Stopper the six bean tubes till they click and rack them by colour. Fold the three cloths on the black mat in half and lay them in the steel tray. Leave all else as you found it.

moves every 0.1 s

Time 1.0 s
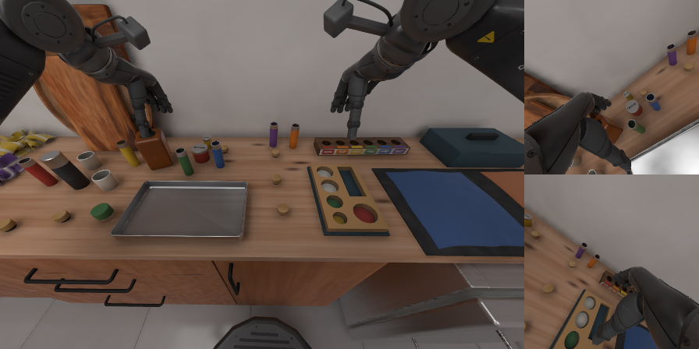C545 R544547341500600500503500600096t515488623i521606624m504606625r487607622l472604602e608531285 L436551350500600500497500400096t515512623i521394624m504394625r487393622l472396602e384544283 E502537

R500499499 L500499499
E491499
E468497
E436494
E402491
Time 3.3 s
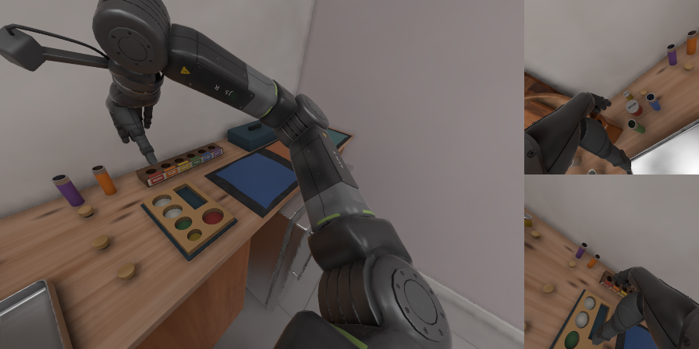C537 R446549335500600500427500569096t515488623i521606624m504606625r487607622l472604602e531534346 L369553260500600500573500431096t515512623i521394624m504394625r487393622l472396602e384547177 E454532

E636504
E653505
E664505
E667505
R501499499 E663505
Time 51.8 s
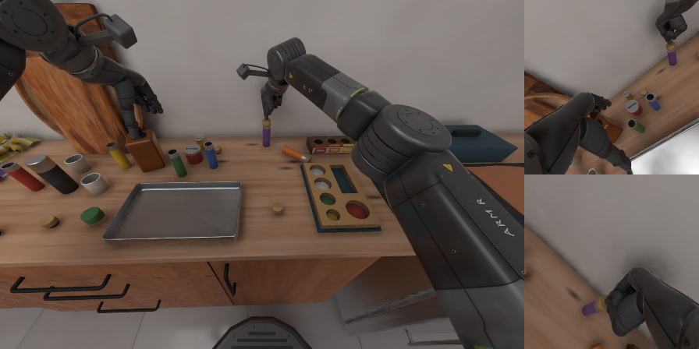C545 R504573398499600501479499598000t522544581i517547624m506543574r490540567l478538560e552541310 L432550347500600500501500400096t515512623i521394624m504394625r487393622l472396602e382544279 E500537

R502515499
R502516499
Ri499508502
hold
Ri498509502
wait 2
R501517499
R501518499
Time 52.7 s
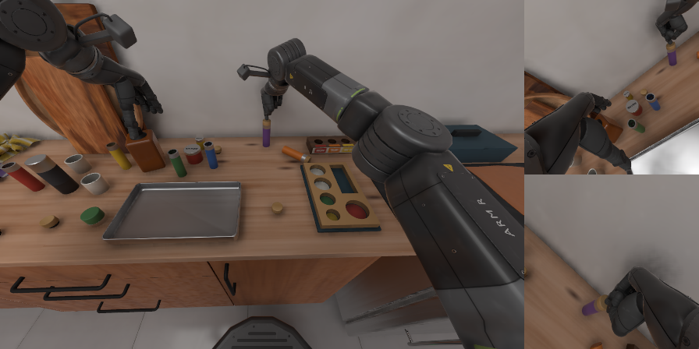C545 R504574398499600502479498598000t522544581i517546624m506543574r490540567l478538560e553541310 L432550347500600500501500400096t515512623i521394624m504394625r487393622l472396602e382544279 E500537

Ri498510503
hold
Ri498510502
R501519499
hold
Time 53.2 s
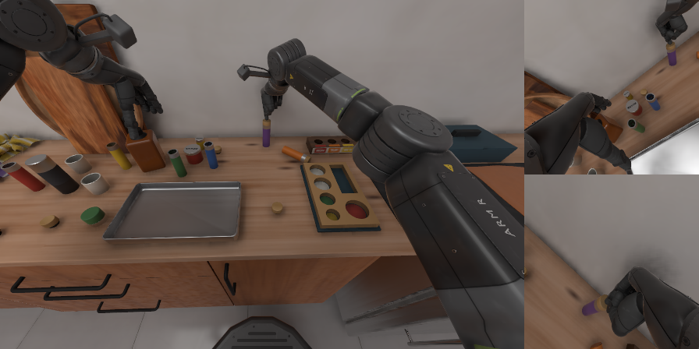C544 R504574398499600502479498598000t522544581i517547624m506543574r490540567l478538560e553541310 L432550347500600500501500400096t515512623i521394624m504394625r487393622l472396602e382544279 E500537

Ri498511502
R501519499i498510502
R501521499
Ri498511502
Ri498512502
hold
Ri498513503
hold
R501522500i498514503
R501523500i498514503
R501524500i498515503
hold
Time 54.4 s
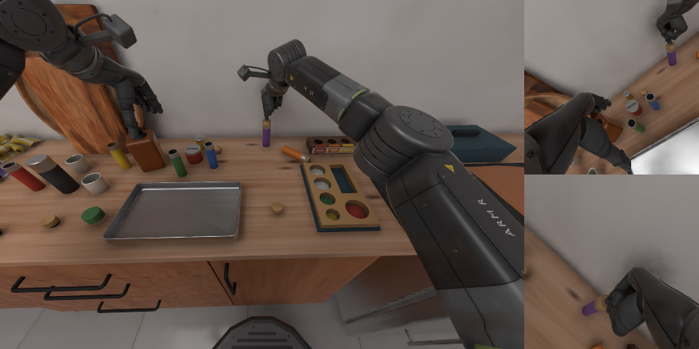C544 R504574399498600502479497598000t522544581i517547624m506543574r490540567l478538560e553542310 L432550347500600500501500400096t515512623i521394624m504394625r487393622l472396602e382544280 E500537

hold
R501519500
R501514500
R501508500
R501503500
R501498500i498515503
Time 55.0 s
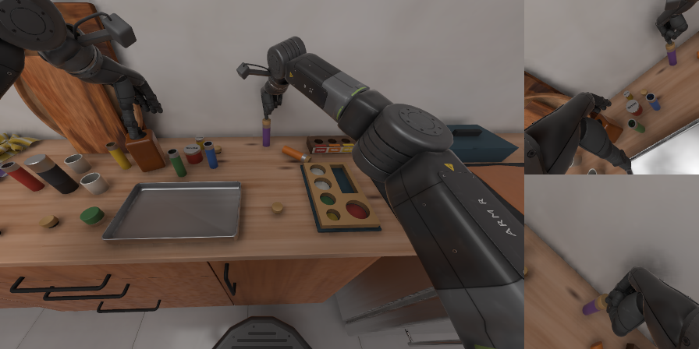C545 R504573398499600501479499598000t522544581i517551626m506543574r490540567l478538560e552541309 L432550347500600500501500400096t515512623i521394624m504394625r487393622l472396602e382544279 E500537

R502493499i498512502
R502488498i498510501
R501485497i500499500
R500489497i501496499
Ri501494499
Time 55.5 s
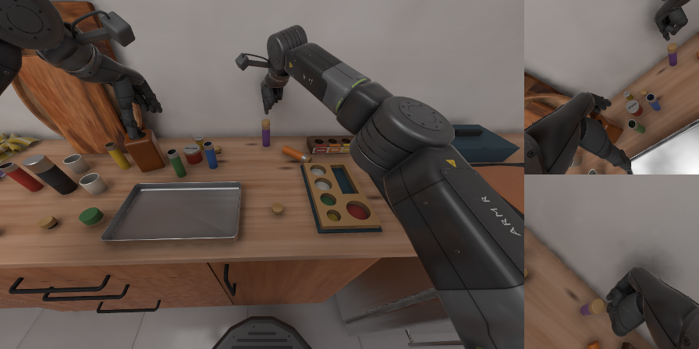C545 R504569397500600500478500598000t522544581i516556627m506543574r490540567l478538560e550538308 L432550346500600500501500400096t515512623i521394624m504394625r487393622l472396602e382544278 E500537

R502499499i501493498
hold
Ri501496499
hold
R501499497 L499499497
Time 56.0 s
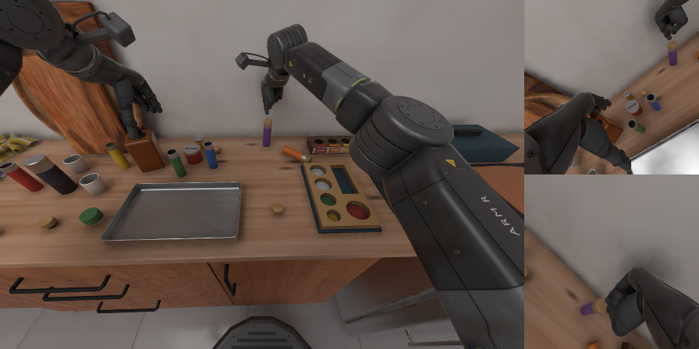C545 R504568397500600500479500598000t522544581i517549625m506543574r490540567l478538560e550538308 L432550347500600500501500400096t515512623i521394624m504394625r487393622l472396602e382544278 E500537

R501499494 L495499495
R502498489 L489500492500499500500
R502496484 L483500488500498500500
R503495479 L477500484500498500500
R502495474 L471500481500498500500
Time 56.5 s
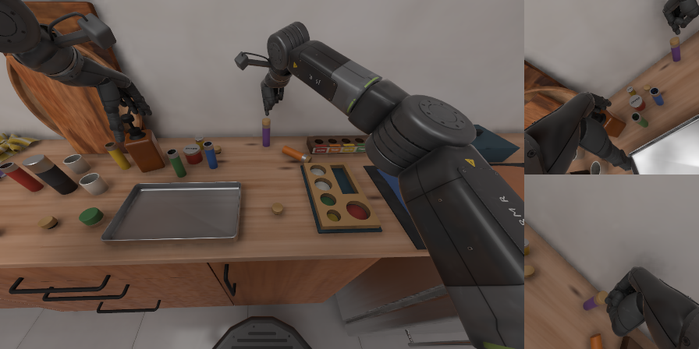C545 R505567392500600500479500598000t522544581i518548625m506543574r490540567l478538560e558537308 L425550342500600500503500400096t515512623i521394624m504394625r487393622l472396602e378545273 E500537

R503496471 L467500479500497500500
R503496469 L464501478500497500500
R503497468 L463502477500497500500
R503499468e523495495 L463502478500497500500
R503500468 L463503478500497501500
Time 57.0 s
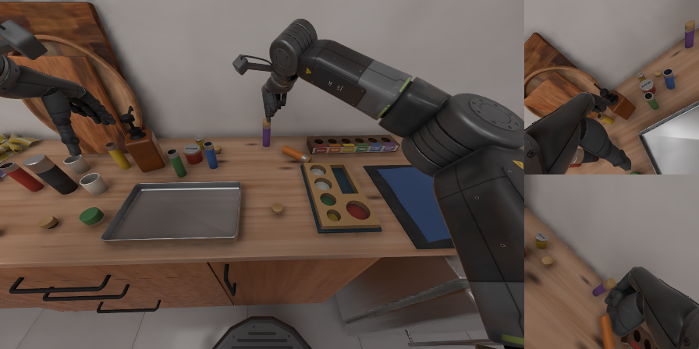C545 R506566378500600500479500598000t522544581i518548625m506543574r490540567l478538560e572536306 L408552332501600500508500400096t515512623i521394624m504394625r487393622l472396602e369548258 E500537

R503501468 L463503479500497501500
R503501468 L463503480500497500500
R504501469500499500500 L463503480499497500500
R503502469 L464503480499497500500
R503503468499498500500 L464504481500497500500
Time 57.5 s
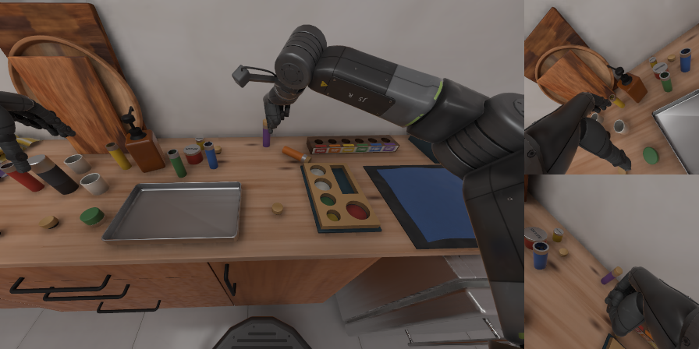C545 R507567363500600501478499598000t522544581i518548625m506543574r490540567l478538560e582535304 L389554323500600500512500401096t515512623i521394624m504394625r487393622l472396602e365551242 E500537

R503504468 L464505482500497500500
R504504469 L463507482500496501500
R503505469500499500500 L463508482
R503505469500498500500 L464511483500497500500
R503506468 L464513483500497500500
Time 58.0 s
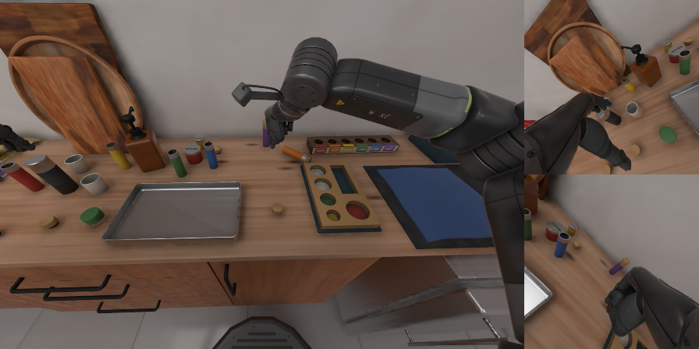C545 R508570348500600501476499597000t522544581i518548625m506543574r490540567l478538560e589536301 L371558315500600500517500402096t515512623i521394624m504394625r487393622l472396602e363552226 E500537

R504507468499498500500 L464515484500497500500e500505473
R504508469499498500500 L464516484500497500500e502504475
R503509469499497500500 L465517485500497500500e502504478
R503510470 L465519485500497501500e503501478
R503510471500498500500 L467519486500497501500
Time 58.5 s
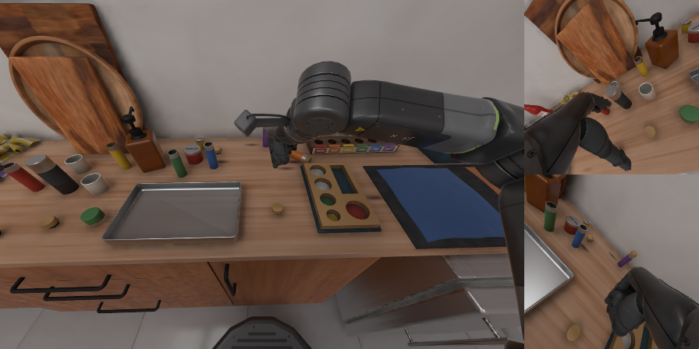C545 R509574333500600500472500596000t522544581i518548625m506543574r490540567l478538560e595537299 L353567307500600500522500403096t515512623i521394624m504394625r487393622l472396602e364553215 E500537

R504510474500498500500 L470518488
R503509476500498500500 L474516490500498500500
R502508480500498500500 L477514491
R502507483 L481513493500498500500
R502506487499499500500 L486510494
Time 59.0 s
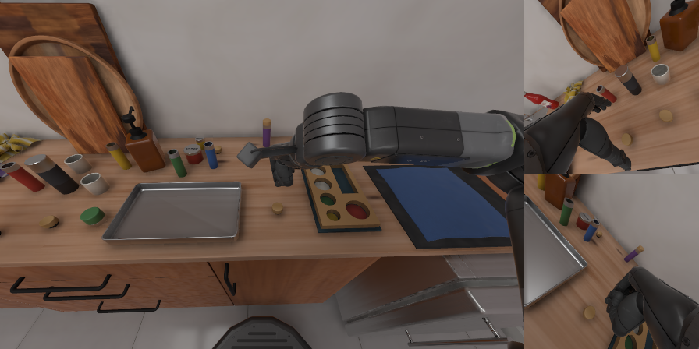C545 R510578323500600501469499595000t522544581i518548625m506543574r490540567l478538560e598538298 L340575303501600500526499403096t515512623i521394624m504394625r487393622l472396602e366553209 E500537

R502505490499499500500 L490507496
R502503494 L494503498
L498501499
hold
hold
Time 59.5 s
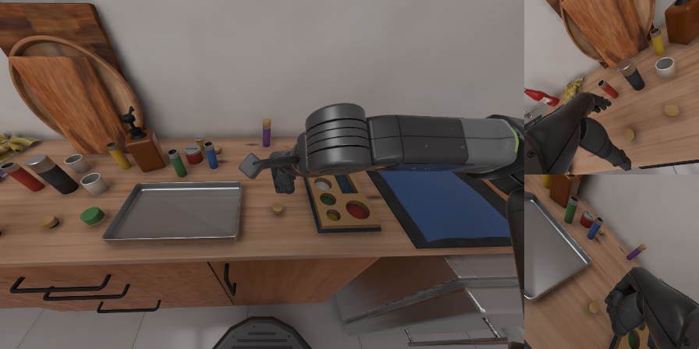C545 R511580320500600500469500595000t522544581i518548625m506543574r490540567l478538560e598539298 L337577301501600499526499403096t515512623i521394624m504394625r487393622l472396602e366553208 E500537

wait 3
L502497500
hold
hold
R501500500
hold
hold
Rt499501501i499502500
Rt499499515i499515504m500501510
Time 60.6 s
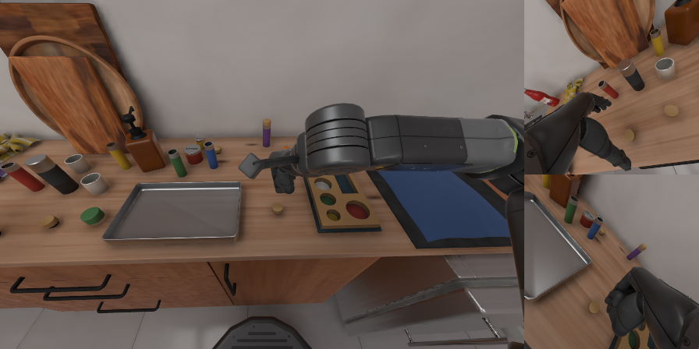C545 R511580320500600500469500595000t521544581i517548625m506543574r490540567l478538560e598539298 L337577302501600499526499403096t515512623i521394624m504394625r487393622l472396602e366553208 E500537

Rt497484536i499534504m499508530
Rt495456540i503544502m499535546
Rt496451525i505542497m500555537l501501500
Rt497461506i506528495m502547517
Ri504514496m502530502
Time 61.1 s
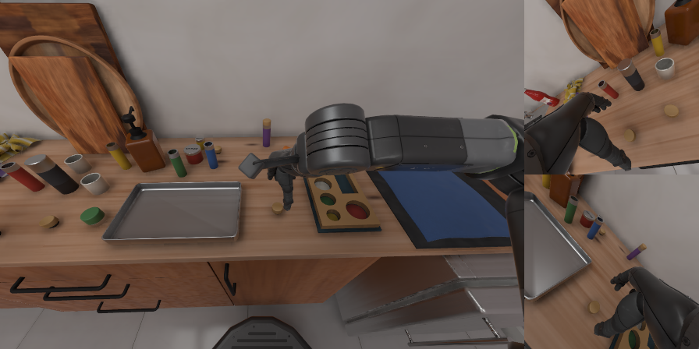C545 R511580320500600500469500595087t516495625i521600626m505594626r490540567l479539560e598539298 L337577302501600499526499403096t515512623i521394624m504394625r487393622l472396602e366553208 E500537

hold
Ri501503499m500506500
hold
hold
Li501500500r500507501l500501500
Li502500500m501500500r500533498l502518507
